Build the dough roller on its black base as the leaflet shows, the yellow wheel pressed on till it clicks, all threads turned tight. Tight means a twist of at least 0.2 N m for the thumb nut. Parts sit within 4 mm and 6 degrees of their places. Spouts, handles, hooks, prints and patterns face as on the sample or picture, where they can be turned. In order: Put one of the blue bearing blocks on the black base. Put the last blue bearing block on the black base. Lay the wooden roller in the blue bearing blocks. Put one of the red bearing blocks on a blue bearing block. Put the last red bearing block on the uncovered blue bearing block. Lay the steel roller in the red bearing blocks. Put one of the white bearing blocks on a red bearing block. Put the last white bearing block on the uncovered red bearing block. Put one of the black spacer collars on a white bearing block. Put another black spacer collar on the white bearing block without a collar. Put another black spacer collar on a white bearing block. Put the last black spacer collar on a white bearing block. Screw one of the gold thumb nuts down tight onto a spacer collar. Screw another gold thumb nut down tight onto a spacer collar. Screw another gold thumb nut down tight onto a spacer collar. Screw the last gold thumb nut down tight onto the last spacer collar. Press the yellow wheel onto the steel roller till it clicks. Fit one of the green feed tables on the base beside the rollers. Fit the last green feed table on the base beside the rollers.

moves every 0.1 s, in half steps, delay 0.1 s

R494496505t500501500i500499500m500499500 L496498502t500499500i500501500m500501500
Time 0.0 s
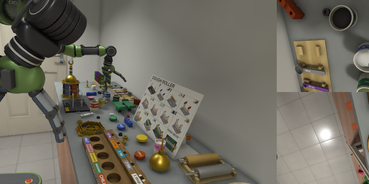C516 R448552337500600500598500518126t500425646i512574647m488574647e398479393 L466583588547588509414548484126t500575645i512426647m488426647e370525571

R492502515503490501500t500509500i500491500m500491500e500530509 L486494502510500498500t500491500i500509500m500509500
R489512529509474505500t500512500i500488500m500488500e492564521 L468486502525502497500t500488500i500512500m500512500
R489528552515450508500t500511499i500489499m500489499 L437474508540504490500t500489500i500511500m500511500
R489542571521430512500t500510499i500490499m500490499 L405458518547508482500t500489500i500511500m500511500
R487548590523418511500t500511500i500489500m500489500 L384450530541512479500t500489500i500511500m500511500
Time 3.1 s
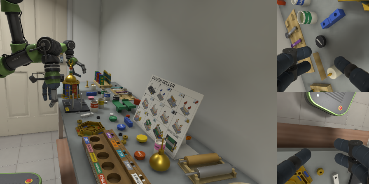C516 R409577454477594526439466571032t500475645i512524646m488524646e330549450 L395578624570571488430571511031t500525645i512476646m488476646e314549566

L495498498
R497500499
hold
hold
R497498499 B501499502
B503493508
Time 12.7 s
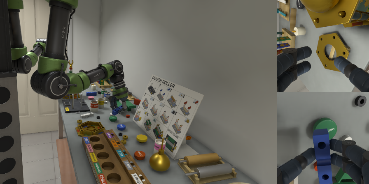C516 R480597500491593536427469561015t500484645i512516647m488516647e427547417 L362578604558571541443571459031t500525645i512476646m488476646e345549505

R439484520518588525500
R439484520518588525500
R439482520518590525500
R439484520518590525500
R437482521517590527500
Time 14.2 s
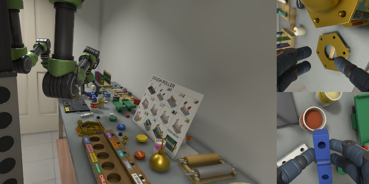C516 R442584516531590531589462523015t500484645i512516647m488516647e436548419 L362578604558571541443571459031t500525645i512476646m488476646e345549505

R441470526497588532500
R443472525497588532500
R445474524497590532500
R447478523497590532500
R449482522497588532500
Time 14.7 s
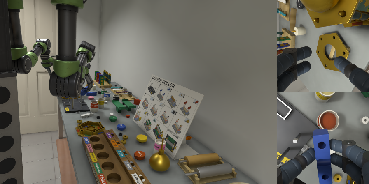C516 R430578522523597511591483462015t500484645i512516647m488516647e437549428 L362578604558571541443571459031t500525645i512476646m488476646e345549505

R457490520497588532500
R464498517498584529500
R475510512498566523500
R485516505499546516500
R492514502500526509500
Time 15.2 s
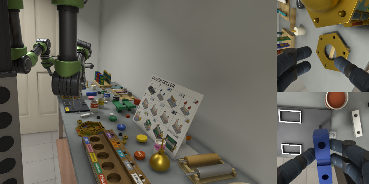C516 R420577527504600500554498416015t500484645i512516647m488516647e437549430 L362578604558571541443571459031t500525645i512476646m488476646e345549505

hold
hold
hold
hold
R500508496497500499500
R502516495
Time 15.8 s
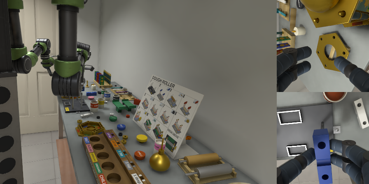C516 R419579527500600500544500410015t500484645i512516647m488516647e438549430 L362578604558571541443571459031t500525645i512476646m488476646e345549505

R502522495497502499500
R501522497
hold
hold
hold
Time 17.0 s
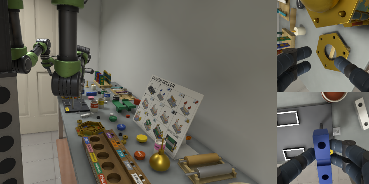C516 R420584527501600498543498410015t500484645i512516647m488516647e438549429 L362578604558571541443571459031t500525645i512476646m488476646e345549505

R500588496
R500590496
R501586497
R499564498
R499538498500500500500
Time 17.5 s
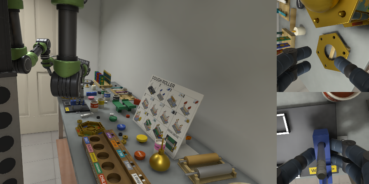C516 R420602527501600498543498410015t500484645i512516647m488516647e438549426 L362578604558571541443571459031t500525645i512476646m488476646e345549505

hold
hold
hold
R501498497
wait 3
Rt500505498i500495498m500495498 L516500506501516506500
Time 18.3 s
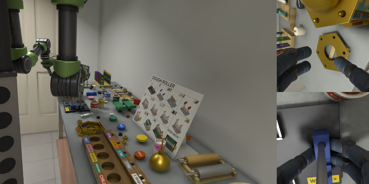C516 R419607527501600498543498410015t500484645i512516647m488516647e438549426 L362578604558571541443571459031t500525645i512476646m488476646e345549505

Rt500502499i500498499m500498499 L535500514500534513500
Rt500499500i500501500m500501500 L558502525499556522500
R501492497t500498500i500502500m500502500 L576502535498572529500
R501468497t500497500i500503500m500503500 L589504538497582532500
R501440497t500497500i500503500m500503500 L597504536497588535500
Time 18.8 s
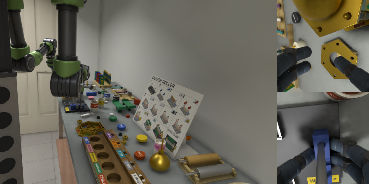C516 R419607527501600498543498410018t500482645i512517647m488517647e438549426 L370579607559577525426564477031t500525646i512476646m488476646e347547515

R499412498t500498500i500503500m500503500 L599506533497588535500
R500396496t500497500i500504500m500504500 L604506528497588537500
R508388494t500491500i500509500m500509500 L610510521498586538500
R521390488 L617516513504586540500
R557402475497502499500 L623534499513582542500
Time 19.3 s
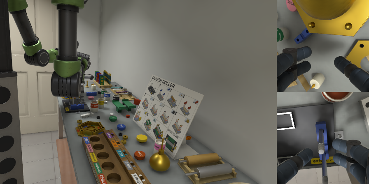C516 R420590527501600498543498410030t500476645i512523647m488523647e438549427 L391581614540591489414542529032t500525646i512476646m488476646e358540534

R593418458495504498500 L627552484524578542500
R623434446493508494500 L621574471532574536500
R636444440494508492500 L608584467535570528500
R639452439494510492500 L578582472528556518500
R639456439496510491500 L547568482520538510500
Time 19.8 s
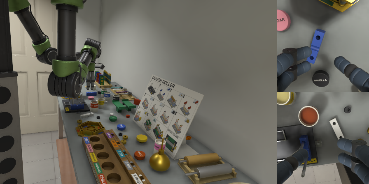C516 R439573519502600495540495408041t500471645i512528647m488529647e436549426 L416593611505599491438510577032t500525646i512476646m488476646e373538532

R638458437495510489500 L520544491512520503500
R639458439497510488500 L506524495
R638458437498510487500 L501508497502502499500
R640458436500512487500
R641458433502512486500
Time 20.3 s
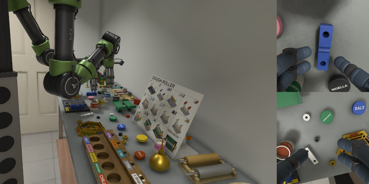C516 R468563506508599493533491406041t500470645i512528647m488529647e433549427 L422603609500600500452500588032t500525646i512476646m488476646e374539528

R641458433504512485500
R639458434504510485500
R639458434506510484500
R639458434508510483500
R640460432509510482500
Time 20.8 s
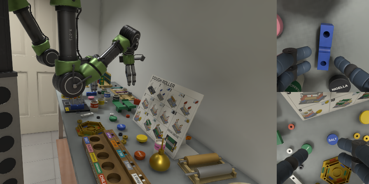C516 R498554492517598495524491403041t500470645i512528647m488529647e438549434 L422603609500600500452500588032t500525646i512476646m488476646e374539528

R639460430509508482500
R639460428511508481500
R637460429511506481500
R637460429511504481500
R636460427509502482500
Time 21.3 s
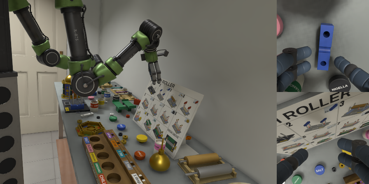C516 R528546477529596502517496402041t500470645i512528647m488529647e452548438 L422603609500600500452500588032t500525646i512476646m488476646e374539528

R636462427508500483500
R636466427507498486500
R635472425506496488500
R635482421506494490500
R631496416506494495500
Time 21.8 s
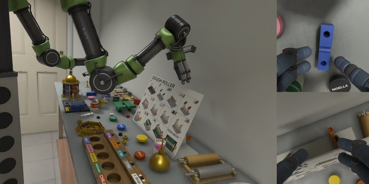C516 R557539462538592508518501402041t500470645i512528647m488529647e472542436 L422602609500600500452500588032t500525646i512476646m488476646e374539528

R621518410508496498500
R607540403511500504500
R581566395515508513500
R555588392517514523500
R533606392514518533500
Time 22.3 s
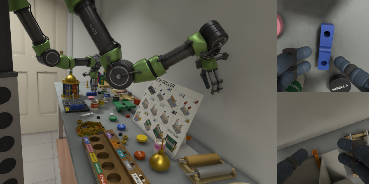C516 R582544442537592515519508402041t500470645i512528647m488529647e489534426 L422602609500600500452500588032t500525646i512476646m488476646e374539528

R516616397508518540500
R498622406499510540500
R477624418493496537500
R450624437485476529500
R432618459480460523500
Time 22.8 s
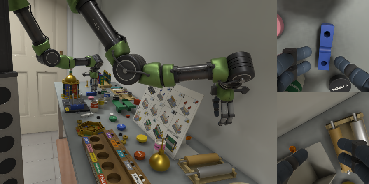C516 R585569421513598517507517402041t500470645i512528647m488529647e496526417 L422602609500600500452500588032t500525646i512476646m488476646e374539528

R436598477481456516500
R452574492485464509500
R472542498491478504500
hold
hold
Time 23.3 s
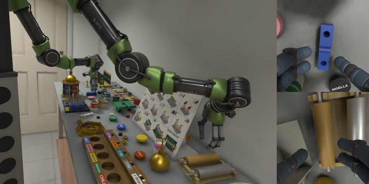C516 R574589416498600507531508405041t500470645i512528647m488529647e498525417 L422602609500600500452500588032t500525646i512476646m488476646e374539528

R496498500500498500500
hold
R497498499
R497498499
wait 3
R496496500 L496498502
hold
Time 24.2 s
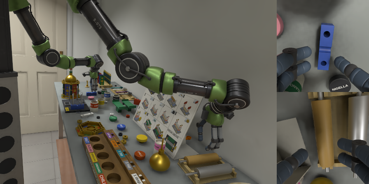C516 R574590415498600507533507406041t500470645i512528647m488529647e498525417 L422602609500600500452500588032t500525646i512476646m488476646e374539528

hold
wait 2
L494504501
L492508502
L491518500
L493526499502500499500
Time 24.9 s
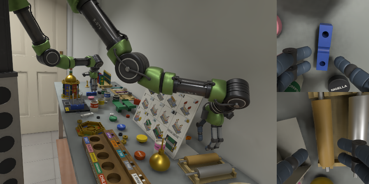C516 R574590416498600507532507406041t500470645i512528647m488529647e498525417 L421603610500600500452500588032t500525646i512476646m488476646e374539529

L496532500
L497532499
L498524501t500496499i500502500m500502500
L497516499t500499500
L497508499t500497500
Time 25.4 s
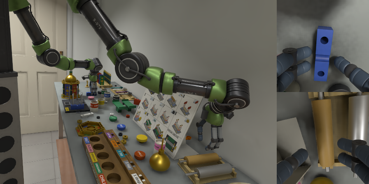C516 R574590416498600507532507406041t500470645i512528647m488529647e498525417 L421609610500600500452500587031t500524645i512476646m488476646e374539529

L497504499t500501500i500499500m500499500
Li500501500m500501500
Lt500496500i500504500m500504500
Lt500496500
Lt500496500i500504500m500504500
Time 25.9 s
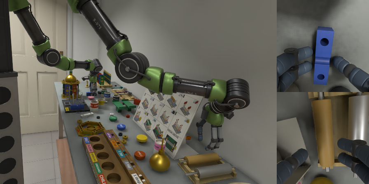C516 R574590416498600507532507406041t500470645i512528647m488529647e498525417 L421610610500600500452500588027t500522645i512479646m488479646e374539529

Lt500496500i500504500m500504500
Lt500496500i500504500m500504500
Lt500496500i500504500m500504500
Lt500499500i500501500m500501500
L497500499t500496498i500502499m500502499
Lt500493497i500505498m500505498
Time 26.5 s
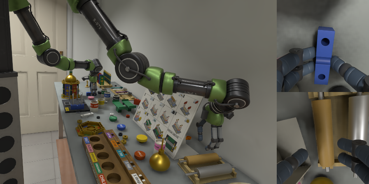C516 R574590416498600507532507406041t500470645i512528647m488529647e498525417 L421610610500600500452500588017t500517646i512483647m488483647e374539529

Lt500492497i500506498m500506498
Li500506498
Li500507498m500507498
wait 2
L497478499
L497454495
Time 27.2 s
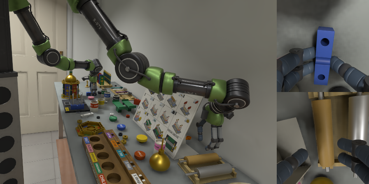C516 R574590416498600507532507406041t500470645i512528647m488529647e498525417 L421610610500600500452500588015t500516645i512484646m488484646e374539529

L496434473500498500500
L493422443500496500500
L490418414500494500500
L484420395
L472422389501498502500
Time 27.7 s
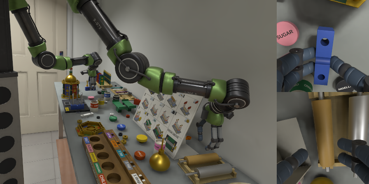C516 R574590416498600507532507406041t500470645i512528647m488529647e498525417 L420596600500600501450499586015t500516645i512484646m488484646e370542522

L459424389499502503500
L444426391499504503500
L434432394497508504500
L430446394496510502500
L432464397498510501500
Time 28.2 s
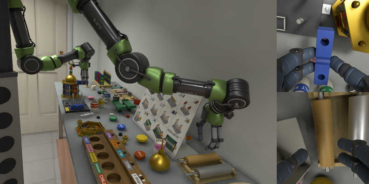C516 R574590416498600507532507406041t500470645i512528647m488529647e498525417 L410581577499600501452498588015t500516645i512484646m488484646e358548507

L446492417497508499500
L463514445499506498500
L480518472
hold
hold
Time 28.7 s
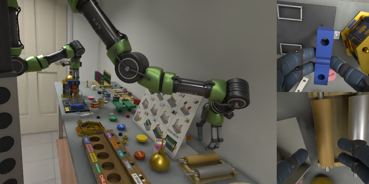C516 R574590415498600507532507406041t500470645i512528647m488529647e498525417 L401580564500600501456499590015t500516645i512484646m488484646e345549495

L497500499497500499500
hold
hold
L497500499500500500500
hold
L497504499497500499500
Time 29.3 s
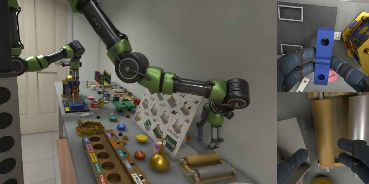C516 R574590416498600507532507406041t500470645i512528647m488529647e498525417 L401580563500600500456500590015t500516645i512484646m488484646e345549495

L497508499495502498500
L497514499
L497514499
L497510499
hold
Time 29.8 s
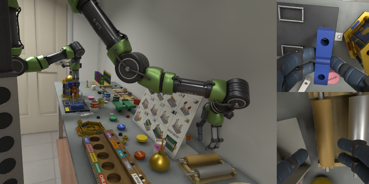C516 R574590416498600507532507406041t500470645i512528647m488529647e498525417 L401582563501600498457502590015t500516645i512484646m488484646e345549495

hold
hold
R496514502 L497522499505500502500
R497532504 L497546499509500505500
R497544504 L497568499509500505500
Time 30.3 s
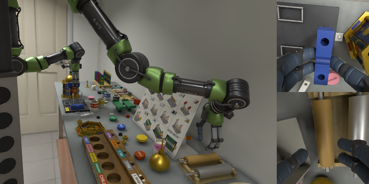C516 R574590416498600507532507406041t500470645i512528647m488529647e498525417 L401584563500600498457502590015t500516645i512484646m488484646e345549495

R499544503 L497578499508500503500
R498530501 L497582499
L497580499502500499500
L497566499496500497500
R496500500 L496548500491500495500
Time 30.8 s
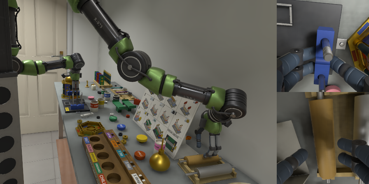C516 R574598416498600507532507406041t500470645i512528647m488529647e499524417 L401600563498600503457496590015t500516645i512484646m488484646e342549493

L496530502491500495500
L496520502
hold
hold
hold
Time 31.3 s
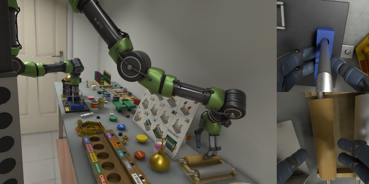C516 R574598416498600507532507406041t500470645i512528647m488529647e499524417 L401607564500600498457502590015t500516645i512484646m488484646e343549493

hold
R499508498498500501500 Lt500497499i500503499m500503499
R500518500 L497498499t500501500i500501500m500501500
R500528500 Lt500501500i500498500m500498500
R497530499 L499496498t500502500i500497500m500497500
R497530499 L498484496511500504500t500502500i500497500m500497500
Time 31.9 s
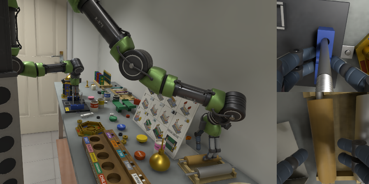C516 R574601416497600506532507406041t500470645i512528647m488529647e501522417 L401607564500600498457502590017t500518645i512483647m488483647e343549493

R497528499i500499500m500499500 L498470496518500509500t500502500
R497522499t500505499i500495499m500495499 L498452496517500508500t500502500m500498500
R497514499t500503500i500496500m500496500 L497434499i500499500
R496508500t500504500i500495500m500495500 L497416499t500501500
Rt500501501i500495500m500495500 L494402501500498500500t500504500i500496500m500496500
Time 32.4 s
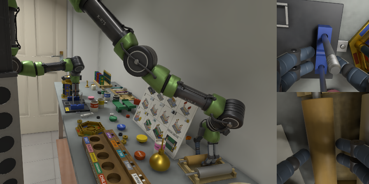C516 R574607416497600506532507406035t500473645i512525646m488525646e504519416 L401600563497600507457492590023t500520645i512480647m488480647e341549492

Ri500499500m500499500 L483396501496492495500t500504500
Rt500509497i500494498m500494498 L462402505489482490500
Rt500517494i500488496m500488496 L424426512482468484500t500502500
Rt500521492i500484495m500484495 L386452521478458482500
Ri500484495m500484495 L360476526477454480500
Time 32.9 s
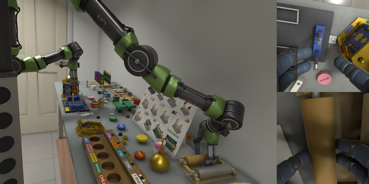C516 R574608416497600506532507406031t500475645i512524646m488524647e505518416 L396580564501600502449499586031t500525645i512476647m488476647e343549493

Ri500483495m500483495 L349490527478452482500
Ri500483494m500483494 L347498528480452481500
L348500530483454482500
L350502529483454482500
L356502528485458483500
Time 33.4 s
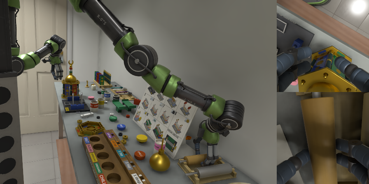C516 R574608416497600506532507406030t500476644i512523646m488523646e505518416 L367577570518598489424521562032t500525645i512476647m488476647e344549489

L378502522489464485500
L406504516490474489500
L443502509495484494500
hold
hold
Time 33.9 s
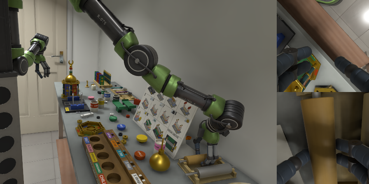C516 R574608416497600506532507406030t500476644i512523646m488523646e505518416 L344578575531594486415535540032t500525645i512476647m488476647e346549495

hold
hold
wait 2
L496502502
hold
hold
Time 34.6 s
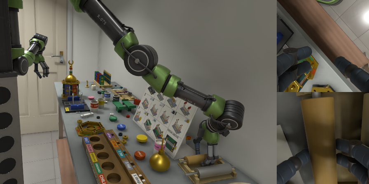C516 R574608416497600506532507406030t500476644i512523646m488523646e505518416 L343578575531594486415534539032t500525645i512476647m488476647e346549496

hold
R497472499501500497500
R496446495504500494500
R490430483512500479500
R480422467521500461500
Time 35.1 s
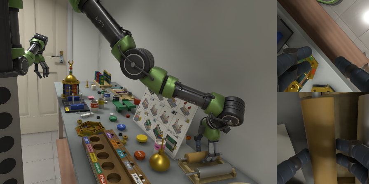C516 R574603416499600507533507406030t500476644i512523646m488523646e502521416 L343578575531594486415534539032t500525645i512476647m488476647e346549496

R468422460525500446500
R452420463524496433500
R434420473520492424500
R413418494509484416500
R398418519500474411500
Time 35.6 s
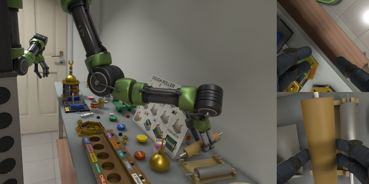C516 R567587409541589523538506408030t500476644i512523646m488523646e476539416 L343578575531594486415534539032t500525645i512476647m488476647e346549496

R393428550487462416500
R395444574477450423500
R402468597466440437500
R407490612458432449500
R411504620453428460500
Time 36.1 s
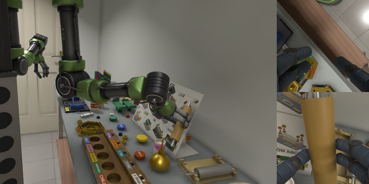C516 R547574423574559532559466427030t500476644i512523646m488523646e443549430 L343578575531594486415534539032t500525645i512476647m488476647e346549496

R411510621451424466500
R413512616452420469500
R413512612456416472500
R415512606459414475500
R417510601462414476500
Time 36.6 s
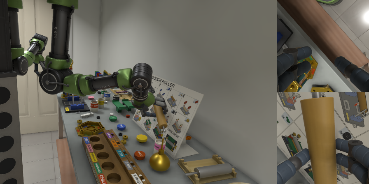C516 R529577449563557552573433485030t500476644i512523646m488523646e425548437 L343578576531594486415534539032t500525645i512476647m488476647e346549496

R420510597465412477500
R421508595469410477500
R420508593472408478500
R419504591473408480500
R414502589475408481500
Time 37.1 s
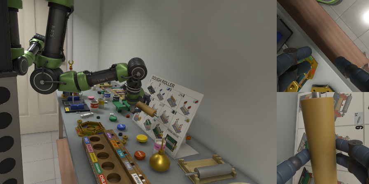C516 R511579471533565569550426545030t500476644i512523646m488523646e418547432 L343578576531594486415534539032t500525645i512476647m488476647e346549496

R409500589477408480500
R400496589479408479500
R393494588481408478500
R386492587483406479500
R379492586485406478500
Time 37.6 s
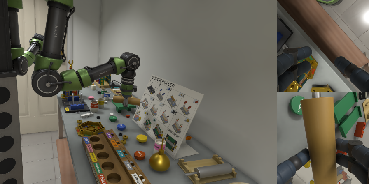C516 R490579491496575566496434575030t500476644i512523646m488523646e420547424 L343578576531594486415534539032t500525645i512476647m488476647e346549496

R377490587487406477500
R373490587490406478500
R371488587492406479500
R369488588492406479500
R369486588495408480500
